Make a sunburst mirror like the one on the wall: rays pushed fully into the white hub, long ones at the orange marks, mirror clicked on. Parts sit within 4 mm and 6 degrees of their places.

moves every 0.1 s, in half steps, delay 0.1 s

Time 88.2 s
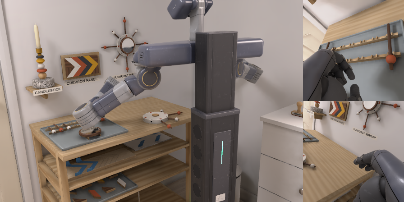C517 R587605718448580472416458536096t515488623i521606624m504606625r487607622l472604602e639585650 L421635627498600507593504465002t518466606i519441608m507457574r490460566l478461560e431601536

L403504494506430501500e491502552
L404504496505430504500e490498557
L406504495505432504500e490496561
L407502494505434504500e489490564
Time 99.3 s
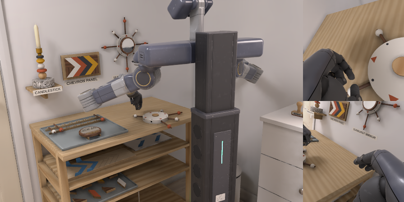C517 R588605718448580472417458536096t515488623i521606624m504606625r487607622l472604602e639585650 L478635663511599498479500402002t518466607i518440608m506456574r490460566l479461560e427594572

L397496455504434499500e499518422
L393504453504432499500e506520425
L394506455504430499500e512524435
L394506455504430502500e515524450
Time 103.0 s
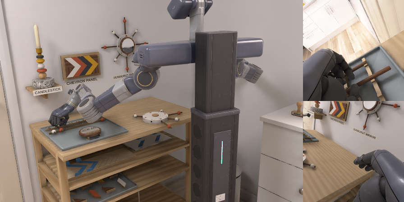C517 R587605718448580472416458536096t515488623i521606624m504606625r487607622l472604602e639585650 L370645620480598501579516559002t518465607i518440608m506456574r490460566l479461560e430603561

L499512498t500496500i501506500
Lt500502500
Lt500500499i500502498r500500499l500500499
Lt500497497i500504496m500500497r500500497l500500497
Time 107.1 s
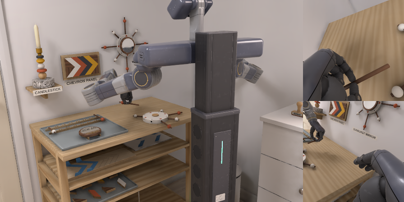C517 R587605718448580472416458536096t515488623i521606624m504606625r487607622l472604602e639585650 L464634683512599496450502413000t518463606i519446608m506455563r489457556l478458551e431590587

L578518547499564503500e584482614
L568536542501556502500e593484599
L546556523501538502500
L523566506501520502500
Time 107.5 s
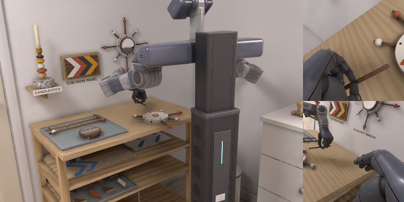C517 R588605718448580472416458536096t515488623i521606624m504606625r487607622l472604602e639585650 L481638694507599489415500447000t518463606i519446608m506455563r489457556l478458551e449587611

L507552493
L506526487
L502508489
hold
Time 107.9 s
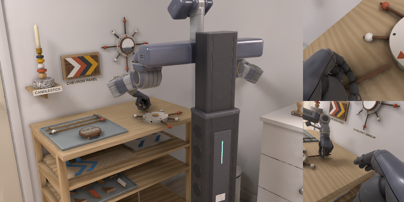C517 R587605718448580472416458536096t515488623i521606624m504606625r487607622l472604602e639585650 L485649694505599489411500455000t518463606i519446608m506455563r489457556l478458551e455590614

hold
hold
hold
L497498495
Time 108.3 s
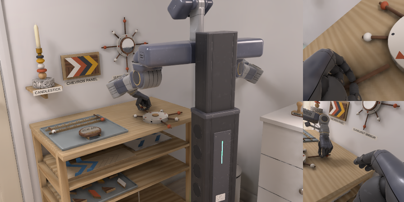C517 R588605718448580472417458536096t515488623i521606624m504606625r487607622l472604602e639585650 L485649694505599489411500455000t518463606i519446608m506455563r489457556l478458551e454591614

hold
hold
hold
L500500493499500498500
L502500489
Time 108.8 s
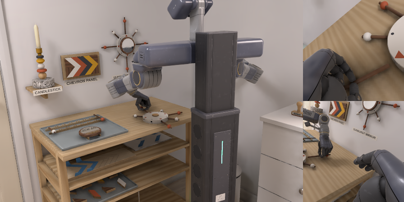C517 R588605718448580472417458536096t515488623i521606624m504606625r487607622l472604602e639585650 L485649693505599489411500455000t518463606i519446608m506455563r489457556l478458551e454591614

L506500484497498499500
L508498480
L506498480500500500500
L505498482
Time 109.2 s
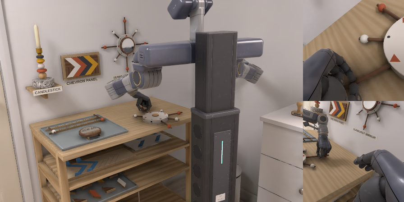C517 R588605718448580472417458536096t515488623i521606624m504606625r487607622l472604602e639585650 L486649691506599488411500454000t518463606i519446608m506455563r489457556l478458551e452592612

hold
hold
hold
L503500493
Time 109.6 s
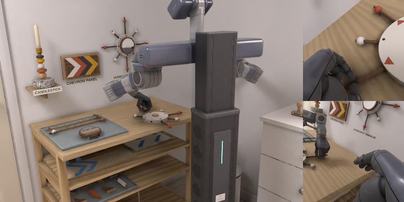C517 R588605718448580472417458536096t515488623i521606624m504606625r487607622l472604602e639585650 L487649689506599488411500454000t518463606i519446608m506455563r489457556l478458551e451593610

L504500488499500498500
L505502482496500498500
L507502481496502498500
L508502483496502498500
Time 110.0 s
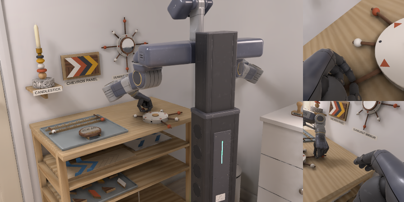C517 R588605718448580472417458536096t515488623i521606624m504606625r487607622l472604602e639585650 L488650687507599486411500455000t518463606i519446608m506455563r489457556l478458551e450594609

L506500487496500498500
hold
hold
L499500496
hold
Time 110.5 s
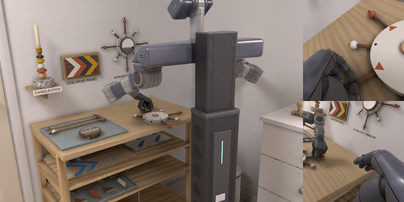C517 R588605718448580472417458536096t515488623i521606624m504606625r487607622l472604602e639585650 L489650685508598484411500455000t518463606i519446608m506455563r489457556l478458551e450595608

hold
Lt500498499i500503498
L499498498t500499500i500501500
Lt500501500i500499500
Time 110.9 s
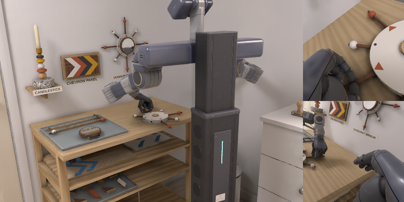C517 R588605718448580472417458536096t515488623i521606624m504606625r487607622l472604602e639585650 L489650685508598484411500455000t518463606i519446608m506455563r489457556l478458551e449595608

Lt500502500i500498500
Lt500503500i500497499
Li500498500
Lt500501500i499497500m500501503r500501502l500501502
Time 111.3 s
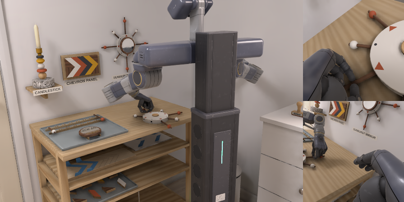C517 R588605718448580472417458536096t515488623i521606624m504606625r487607622l472604602e639585650 L489650685508598484411500455002t518466606i519443608m506455563r489457556l478458551e450595608

Lt500499500m500501507r500501504
Lt500499500m500501507l501502505
Lm500500505r500501506l501501503
L501492497m500501503
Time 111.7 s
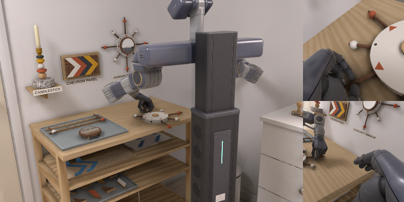C517 R588605718448580472417458536096t515488623i521606624m504606625r487607622l472604602e639585650 L489650685508598484411500455002t518466606i518440608m506457570r490458560l478460555e450595608

L499466496m500500502r500501505l500500502e492480503
L495440496m500500502r500500502e485468503
L485426491502490499500r500500502l500500502e471472488
L471426481502478499500m500499502
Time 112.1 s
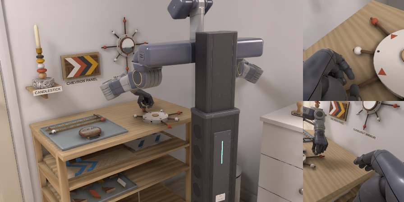C517 R588605718448580472417458536096t515488623i521606624m504606625r487607622l472604602e639585650 L489641684508598484411500454002t518465606i518440608m506457573r490460565l478460557e447591608

L442448466503460501500l501500501
L419476453503442501500
L409494445504432499500e438520383
L409502445504430499500l500501501e451516381
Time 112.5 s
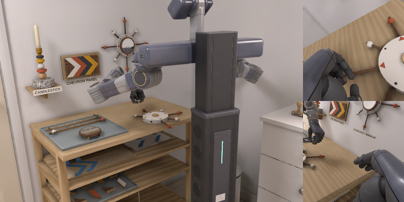C517 R587605718448580472417458536096t515488623i521606624m504606625r487607622l472604602e639585650 L475632677512599490433501426002t518465606i518440608m506456574r490460566l479460558e435591593

L409504445506432501500e466514386
L409502445506432501500e478512393
L409502445504430502500e489510402
L407504446502430503500e496508414
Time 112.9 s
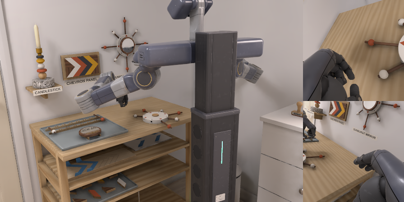C517 R587605718448580472417458536096t515488623i521606624m504606625r487607622l472604602e639585650 L455633666514599502479505402002t518465606i518440608m506456574r490460566l478461559e426595567

L408504448502430503500e503510424
L410504447502430503500e509514437
L409502445501430504500e512516449
L409502445501430504500e514518462
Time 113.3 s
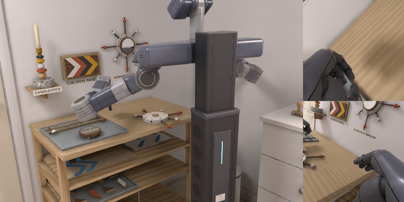C517 R587605718448580472416458536096t515488623i521606624m504606625r487607622l472604602e639585650 L434634654508599510532507406002t518465606i518440608m506456574r490460566l478461559e427597549

L410504447499428506500e512518475
L408504448499428506500e511516488
L407504446499430506500e508512497
L409504445497430507500e503508508
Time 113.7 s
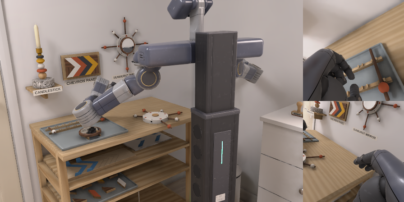C517 R587605718448580472416458536096t515488623i521606624m504606625r487607622l472604602e639585650 L414634643498599512576509436002t518465606i518440608m506456574r490460566l478461559e430601542

L410504447497428507500e499504520
L410504447496428505500e495500529
L410504447495430503500e491496537
L409504449495430503500e488490544
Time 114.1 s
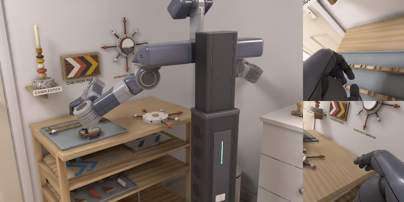C517 R587605718448580472416458536096t515488623i521606624m504606625r487607622l472604602e639585650 L393635631489599507598512484002t518465606i518440608m506456574r490460566l478461559e430603544

L411504448495430503500e487486549
L411502448495430503500e486480555
L415502450495432503500e487476561
L424502457494440502500e490474561
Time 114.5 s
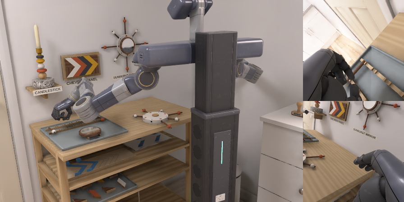C517 R587605718448580472416458536096t515488623i521606624m504606625r487607622l472604602e639585650 L373636619486599497593514535002t518465606i518440608m506456574r490460566l478461559e428600553

L449502469496458501500e493480548
L474500481498478501500
L490498492498490501500
hold
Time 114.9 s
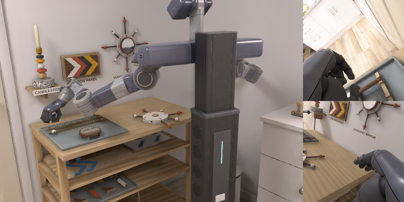C517 R587605718448580472416458536096t515488623i521606624m504606625r487607622l472604602e639585650 L363637613488599491579515559002t518465606i518440608m506456574r490460566l478461559e426596562

hold
hold
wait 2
L503500501
hold
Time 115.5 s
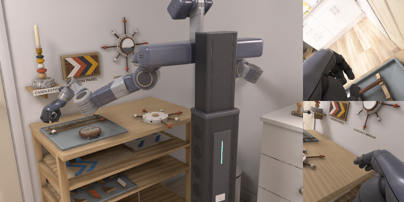C517 R587605718448580472416458536096t515488623i521606624m504606625r487607622l472604602e639585650 L363637613488599490579516559002t518465606i518440608m506456574r490460566l478461559e426595563

hold
hold
L501504497
L501510497
L501522497
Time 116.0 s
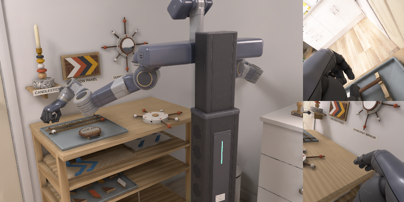C517 R587605718448580472416458536096t515488623i521606624m504606625r487607622l472604602e639585650 L364638613488599490579516559002t518465606i518440608m506456574r490460566l478461559e426596563

L501532497503502501500
L499538496
L501536494t500497500i501504500
L501524497t500496500i501505500
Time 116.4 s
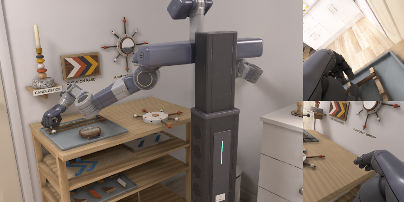C517 R587605718448580472416458536096t515488623i521606624m504606625r487607622l472604602e639585650 L363645613487599491579515559002t518465606i518440608m506456574r490460566l478461559e428599563

L501514497i501505500
Li500505499
Lt500501500i500502499m500500499
Lt500499498i500504497m500500497r500500497l501499498
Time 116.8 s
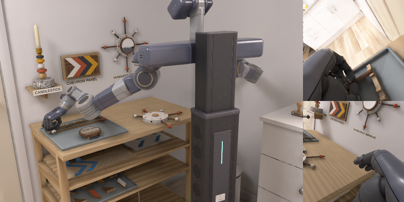C517 R587605718448580472417458536096t515488623i521606624m504606625r487607622l472604602e639585650 L363647613487599491580516559000t518463606i519445608m506456574r490460566l478461559e428600563

Lt501496497i501505496
Li501505497m500500497r500500497l501499497
Lt501495498m500500497r500500497
L502492499m500500497r500500497l500500498
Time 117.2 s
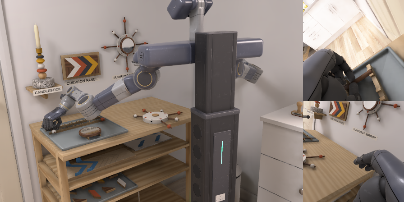C517 R587605718448580472416458536096t515488623i521606624m504606625r487607622l472604602e639585650 L363648613487599491580515559000t518463605i519445607m506456571r490460563l479460556e428601563

L502484499i501505498m500500497r500500497l500500498
L502466499m500500497r500500497l500500498e491480501
L501454497
L501460497t500495498m500500497r500499497l500499498
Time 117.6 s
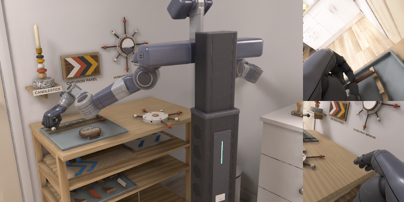C517 R587605718448580472416458536096t515488623i521606624m504606625r487607622l472604602e639585650 L363642613487599491580515559000t518463605i519445608m507456567r490460560l479460554e428599563

L499476498
L499488498m500500497l500499498
hold
Lm500499499r500499499
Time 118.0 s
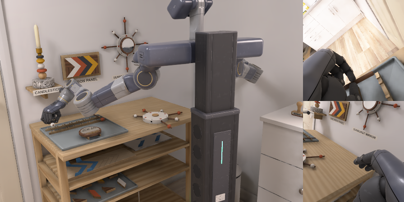C517 R587605718448580472416458536096t515488623i521606624m504606625r487607622l472604602e639585650 L363638613487599491580515559000t517463605i519445608m507456564r490459557l478459552e426596562

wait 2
Lr500499499
L509496499
L519488500502504499500t501496498
L546480501503510498500i501504498
L584476505504518495500t501497499
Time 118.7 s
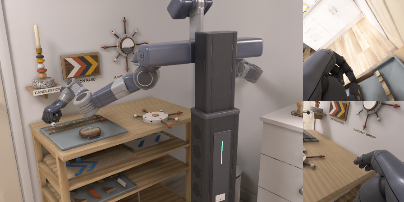C517 R587605718448580472416458536096t515488623i521606624m504606625r487607622l472604602e639585650 L365637613487599492580515558000t517463606i519445608m507455563r490457556l478459551e427597561

L610480507505524492500e511524462
L623490508505526492500e513526465
L628498509505526492500e517530475
L630502508505526492500e521532484
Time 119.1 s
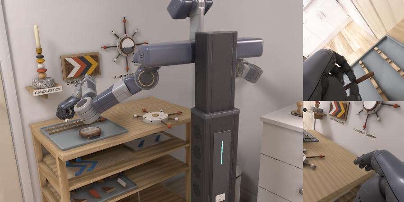C517 R587605718448580472416458536096t515488623i521606624m504606625r487607622l472604602e639585650 L387633615490599497589510544000t518463606i519446608m507455563r490457556l478459551e429602553

L628500509503528491500e516524492
L629500511505528490500i500503498e492486495
L629500511505528490500e469448501
L627500508502526489500e464438519
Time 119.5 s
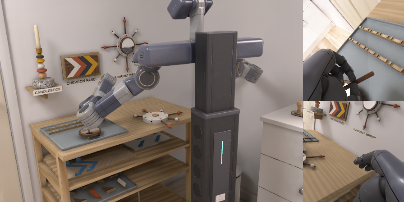C517 R587605718448580472416458536096t515488623i521606624m504606625r487607622l472604602e639585650 L416633618496600503597503525000t518463606i519446608m507455563r490457556l478459551e431605549

L628502509501526490500e470442541
L629502511501528490500e477450560
L628500509501528487500e487454575
L628500509501528487500e497462590
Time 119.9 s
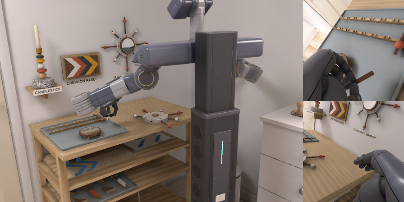C517 R587605718448580472416458536096t515488623i521606624m504606625r487607622l472604602e639585650 L444634620503600504600497505000t518463606i519445608m507455563r490457556l478459551e425593557

L629500511501528490500e505466607
L629500511501528490500e521458623
L624510510500526488500e533446624
L614530509498524489500e544440619
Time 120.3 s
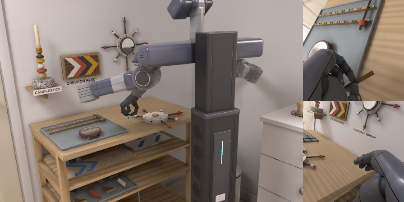C517 R587605718448580472416458536096t515488623i521606624m504606625r487607622l472604602e639585650 L472634623511599504598490484000t518463606i519445608m507455563r490457556l478459551e426585580

L586550508500518493500e547462594
L549568506499510496500e534500552
L522562507
L507538510
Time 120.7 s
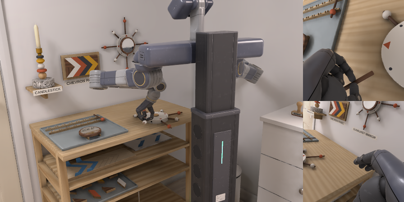C517 R588605718448580472417458536096t515488623i521606624m504606625r487607622l472604602e639585650 L491644625516599501594485471000t518463606i519445608m507455563r490457556l478459551e435578600

L503516508
hold
hold
hold
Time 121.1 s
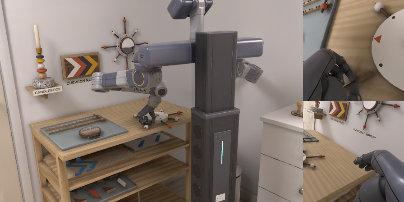C517 R587605718448580472416458536096t515488623i521606624m504606625r487607622l472604602e639585650 L492649627516599501594485471000t518463606i519445608m507455563r490457556l478459551e437581601

hold
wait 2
L496498498
hold
hold
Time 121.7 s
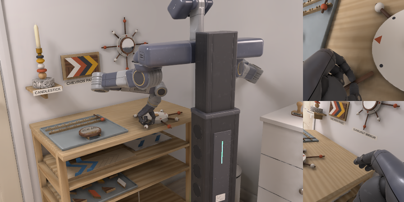C517 R588605718448580472417458536096t515488623i521606624m504606625r487607622l472604602e639585650 L492649627516599501594485471000t518463606i519445608m507455563r490457556l478459551e436581601

hold
L500502500
L503504505
L505502511
L505500516
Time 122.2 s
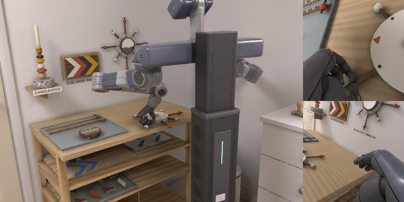C517 R588605718448580472417458536096t515488623i521606624m504606625r487607622l472604602e639585650 L492650628516599501594485471000t518463606i519445608m507455563r490457556l478459551e437581601

L505500516
L505498511
L503498505
hold
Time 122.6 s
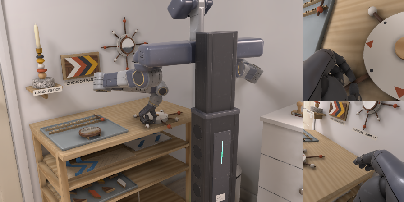C517 R588605718448580472417458536096t515488623i521606624m504606625r487607622l472604602e639585650 L494650631516599500594484471000t518463606i519445608m507455563r490457556l478459551e438581603

hold
hold
L499500503
L500500507
L503500512502502499500
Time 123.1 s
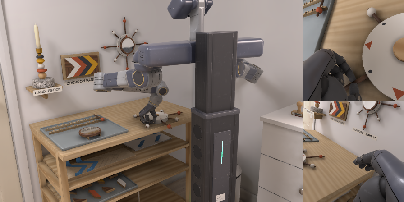C517 R588605718448580472417458536096t515488623i521606624m504606625r487607622l472604602e639585650 L494650632516599501594485471000t518463606i519445608m507455563r490457556l478459551e439581603

L505500516
L503500515502502499500e504494507
L502502511e501494504
L501500504502500499500e501498502
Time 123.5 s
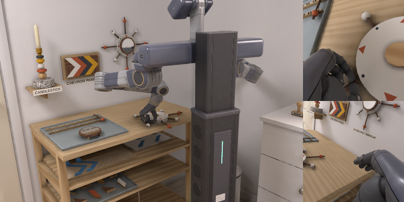C517 R588605718448580472417458536096t515488623i521606624m504606625r487607622l472604602e639585650 L495650635517599501594484469000t518463606i519445608m507455563r490457556l478459551e439581604

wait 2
Lt500497499i500502499
Lt500499500i500501500
Lt500501500i500499500
Lt500502500i500498500
